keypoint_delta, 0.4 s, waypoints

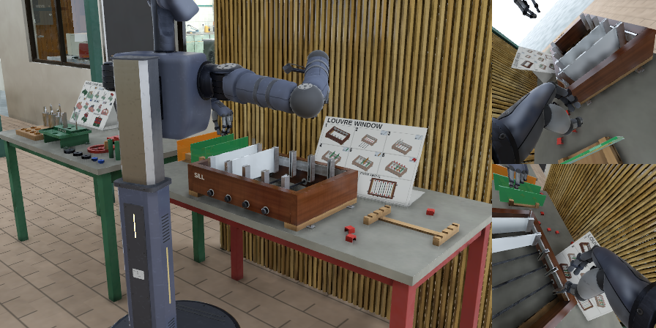R 235 352 1816, 0 100 0, 16 0 99, 20, tips 16 29 124, 24 64 126, 6 65 125, -10 40 66, -21 39 59. L -113 499 2192, 1 100 -1, -73 1 68, 17, tips 15 -31 125, 24 -63 125, 7 -63 125, -10 -40 66, -21 -40 59. Base. Camera 683, 0 28 96, 100 1 0

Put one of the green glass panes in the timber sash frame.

R500500500500500495501500504t500500500i500501499r500500500l500500500 L487525544499500501499501501t500501500i500500500r500500500l500500500 B500500500
